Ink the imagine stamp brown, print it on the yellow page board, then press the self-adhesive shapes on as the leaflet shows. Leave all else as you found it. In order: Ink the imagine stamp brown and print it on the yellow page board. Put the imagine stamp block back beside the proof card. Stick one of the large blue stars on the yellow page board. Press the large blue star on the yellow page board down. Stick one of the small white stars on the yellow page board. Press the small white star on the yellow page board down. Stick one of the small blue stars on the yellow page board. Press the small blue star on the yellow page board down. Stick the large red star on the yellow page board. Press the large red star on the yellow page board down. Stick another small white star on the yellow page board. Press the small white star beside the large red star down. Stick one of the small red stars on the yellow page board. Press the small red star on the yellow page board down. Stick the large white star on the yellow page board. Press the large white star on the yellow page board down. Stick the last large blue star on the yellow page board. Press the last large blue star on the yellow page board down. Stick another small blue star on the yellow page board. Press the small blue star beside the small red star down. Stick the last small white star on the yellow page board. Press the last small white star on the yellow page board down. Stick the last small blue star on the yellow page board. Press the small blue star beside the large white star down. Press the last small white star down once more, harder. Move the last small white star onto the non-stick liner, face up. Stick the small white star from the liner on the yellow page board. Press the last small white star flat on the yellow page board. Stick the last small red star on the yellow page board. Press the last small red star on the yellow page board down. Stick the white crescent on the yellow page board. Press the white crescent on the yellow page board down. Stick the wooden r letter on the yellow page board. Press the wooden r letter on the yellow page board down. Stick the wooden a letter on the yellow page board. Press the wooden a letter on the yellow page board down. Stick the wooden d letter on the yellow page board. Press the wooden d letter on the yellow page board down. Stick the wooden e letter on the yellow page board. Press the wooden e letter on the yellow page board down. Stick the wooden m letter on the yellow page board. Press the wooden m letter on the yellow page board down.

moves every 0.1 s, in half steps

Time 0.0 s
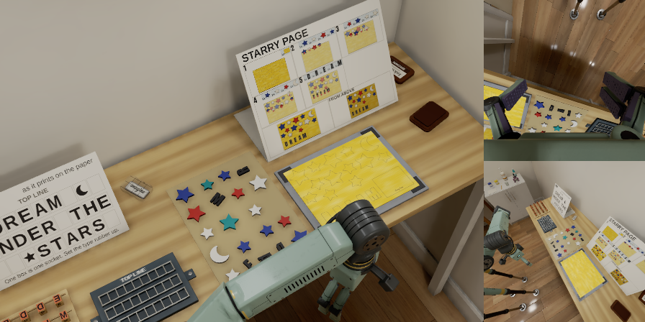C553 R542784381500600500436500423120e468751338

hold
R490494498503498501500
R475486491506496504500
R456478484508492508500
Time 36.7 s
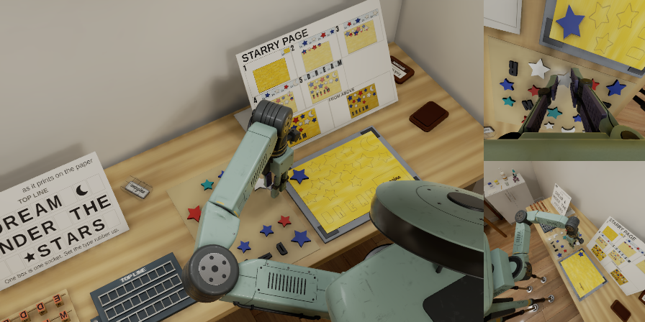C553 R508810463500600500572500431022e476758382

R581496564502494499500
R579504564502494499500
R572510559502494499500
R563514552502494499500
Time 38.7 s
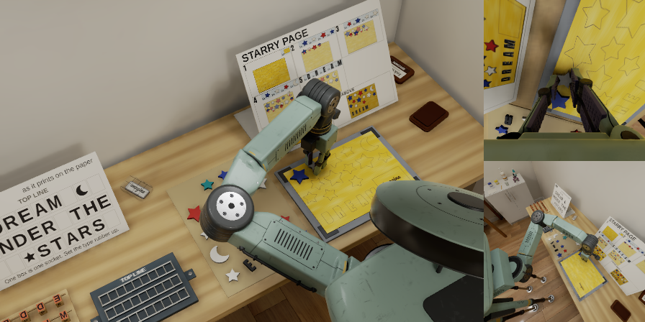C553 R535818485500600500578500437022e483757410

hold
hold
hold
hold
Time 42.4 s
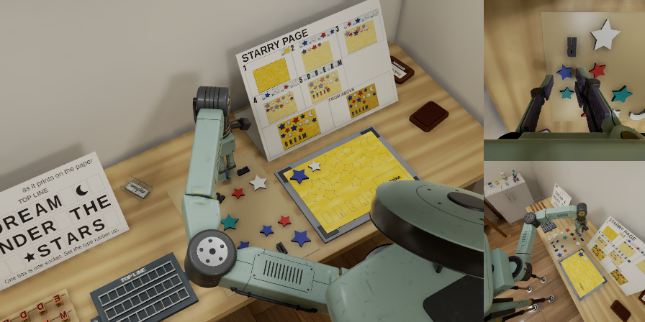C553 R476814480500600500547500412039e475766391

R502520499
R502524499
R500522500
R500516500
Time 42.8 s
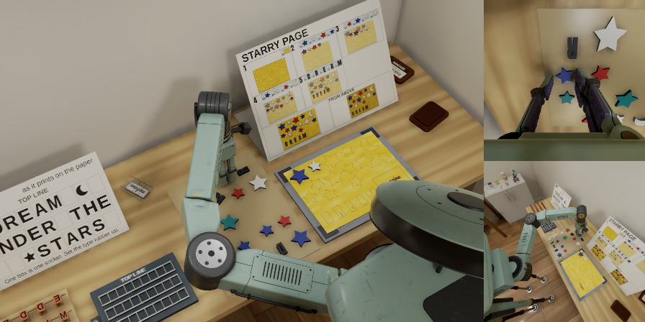C553 R476818480500600500547500412039e474769390

R500510500
hold
hold
hold
R500500500500500500487
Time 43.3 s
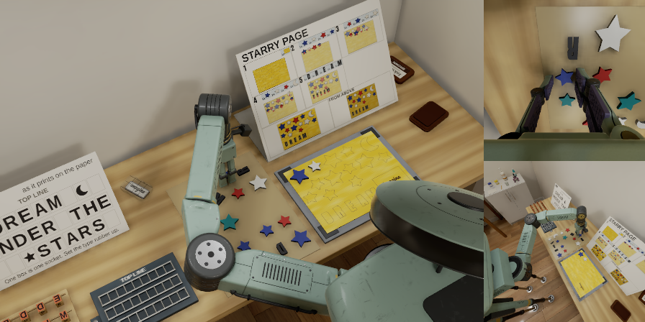C553 R476819480500600500547500412039e474769390

hold
hold
hold
hold
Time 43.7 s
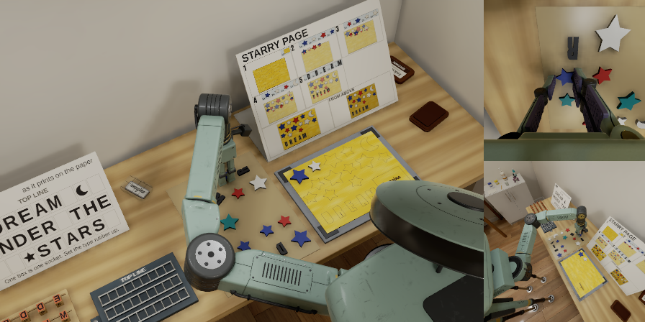C553 R476819480500600500547500412030e474769390

hold
R500494500500500500494
R500484500
R512474493
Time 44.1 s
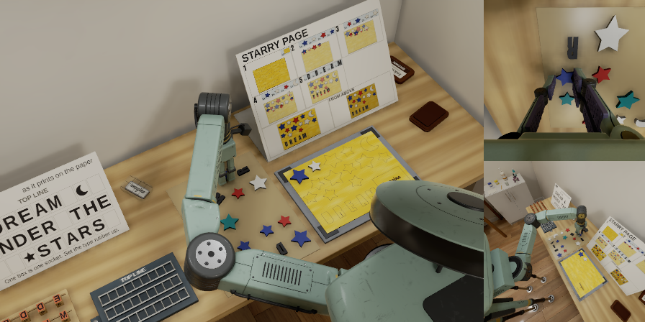C553 R476818480500600500547500412030e474769390

R535470479
R562470476
R583474487
R598478500
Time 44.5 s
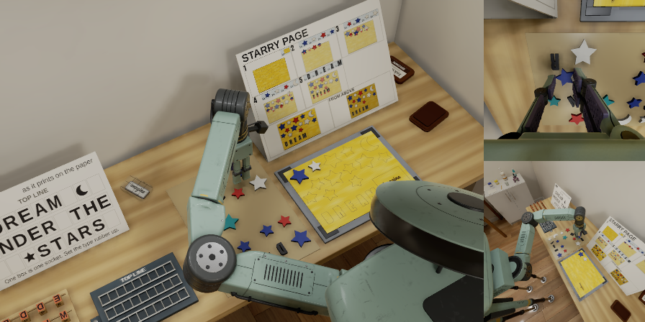C553 R488812476499600501547501412030e475764388

R599484513
R602490520
R599494524
R598494526
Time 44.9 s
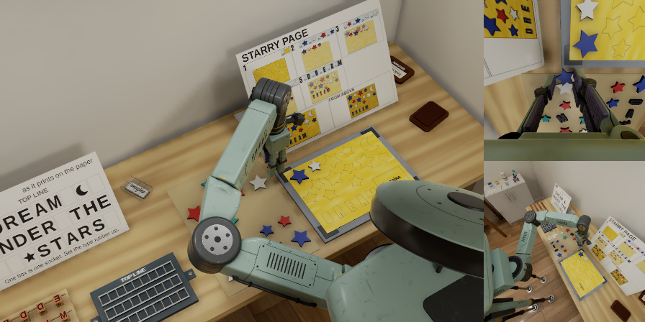C553 R510809480499600500547501412030e478760396

R601496529
R598500532
R596502533
R595504536
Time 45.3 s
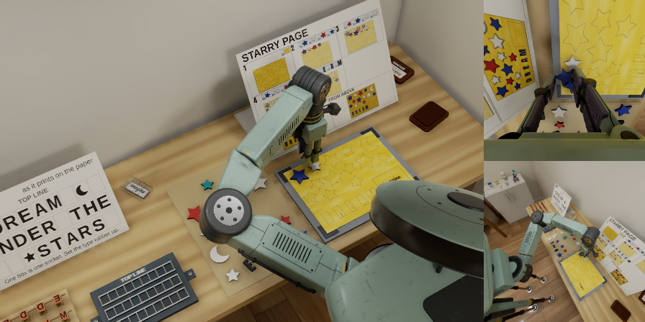C553 R532809487499600500547500412030e484757411

R596506538
R588510534
R575512529
R555516522
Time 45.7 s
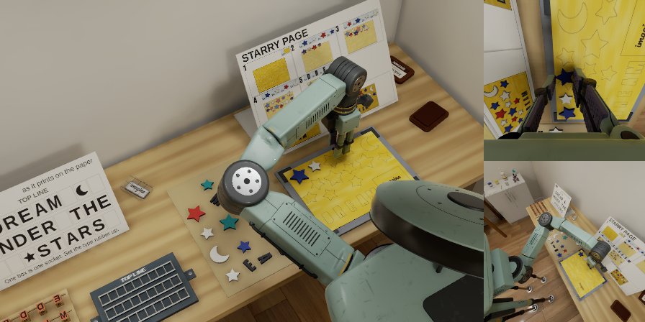C553 R551811494499600500547500412030e492756426

R535518516
R519514509
R505506502
hold
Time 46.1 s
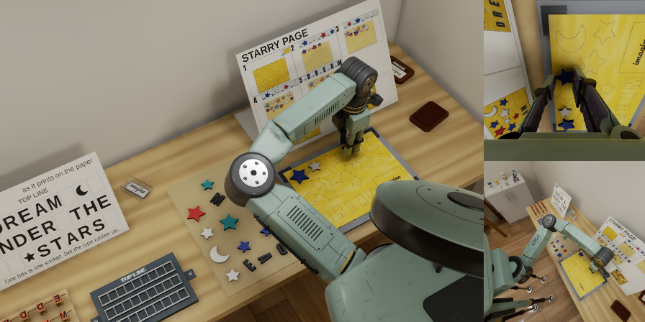C553 R556814496500600500547500412030e495757430

hold
R500500500
R500504500
R501510502
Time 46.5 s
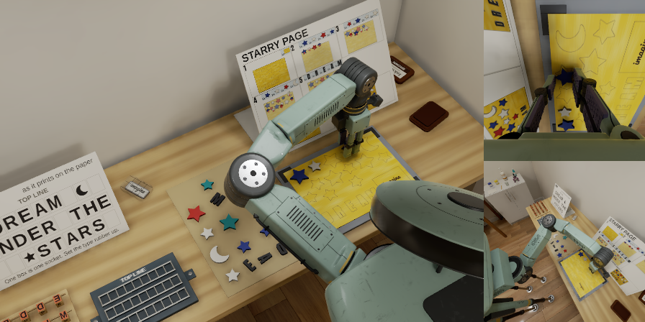C553 R556814496500600500547500412030e495757430

R499514503
R501514502
R500512500
R500510500
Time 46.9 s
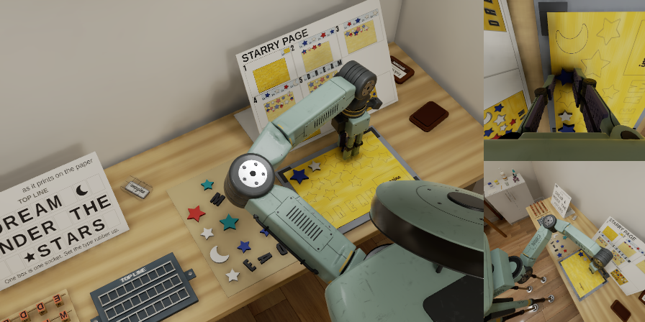C553 R556817496500600500547500412030e494758430

hold
R500502500
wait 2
R500502500500498500512
hold
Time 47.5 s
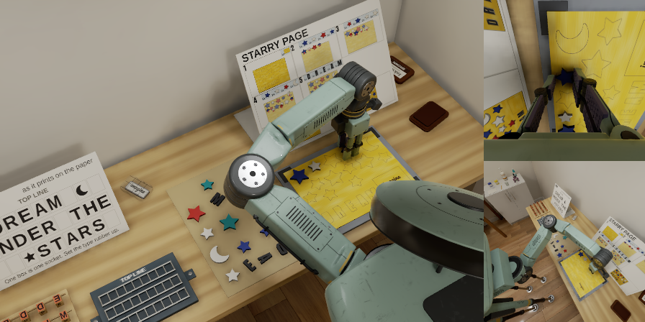C553 R556817496500600500548500412032e494759430

hold
hold
hold
hold
R500492500
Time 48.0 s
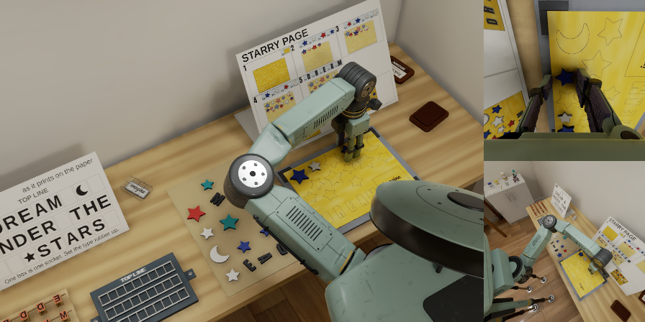C553 R556818496500600500548500412042e494759430

R500482500
R508482488495500498500
R524492468489500494500
R527502467489502494500
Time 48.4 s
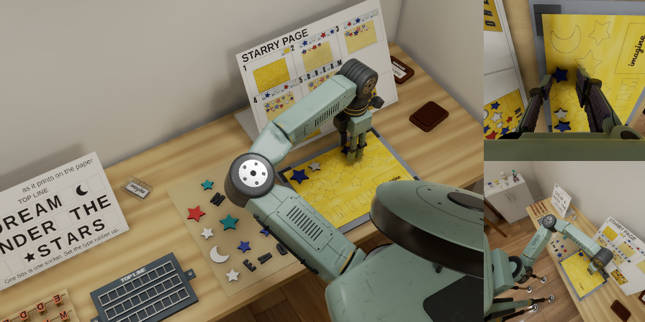C553 R559815493502600496548496412042e495758430

R515512483
R505514496
hold
hold
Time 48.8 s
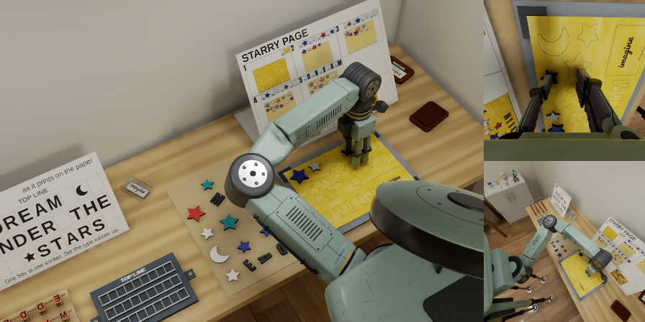C553 R560816491503600495547494412042e495759431

hold
R500496500
R495486498
R476474489505500502500
R450470480511502506500
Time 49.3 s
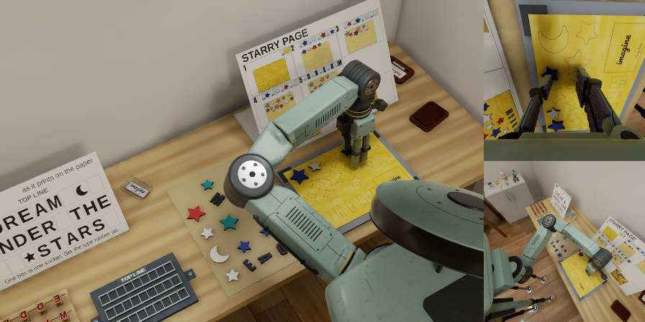C553 R558813490502600496547495412042e494757428

R427476470510504504500
R409484464503506503500
R402490463500506500500
R405492464500506500500
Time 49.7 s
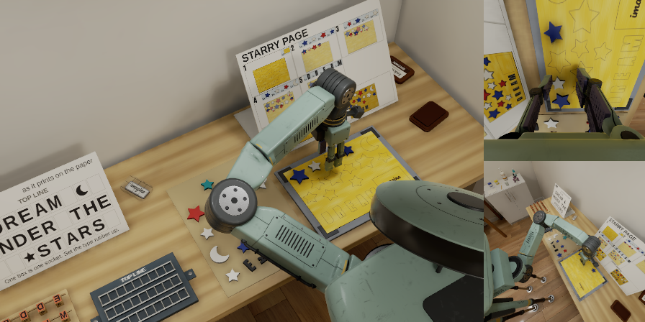C553 R540809483500600501544500410042e484757412

R404496462498504501500
R402496463498504501500
R403498465498506501500
R404500462498506501500
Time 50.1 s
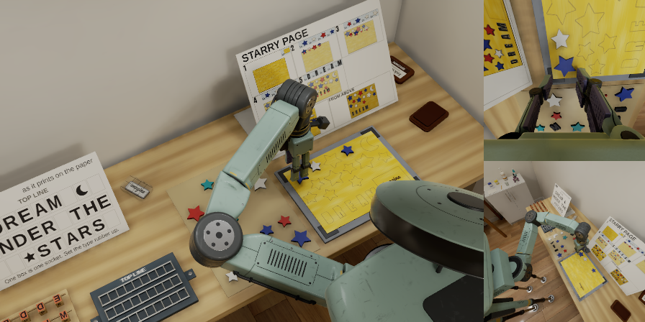C553 R521808476500600500541500409042e477760395

R404500462500504500500
R402500463501504502500
R405502464499506503500
R404504462498506501500
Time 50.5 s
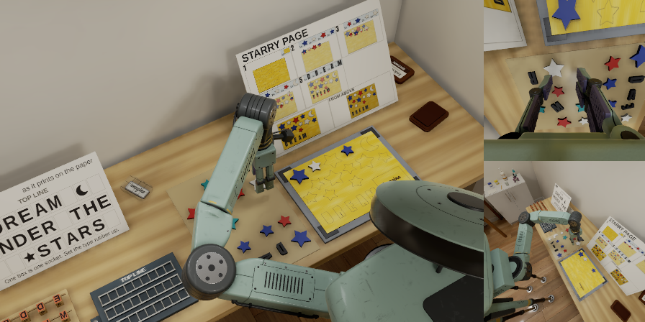C553 R500808468500600501537500407042e474764381

R405506464500506500500e503490445
R405506464e506482448
R406506463499504503500
R406510463499506503500
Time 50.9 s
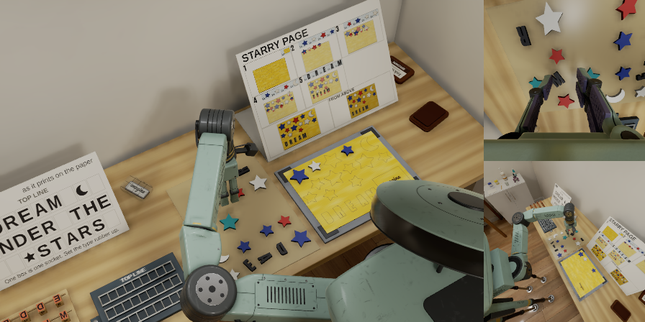C553 R476810459500600500533500406042e475764370

R417512468
R430512473500504500500
R454514483
R469514489
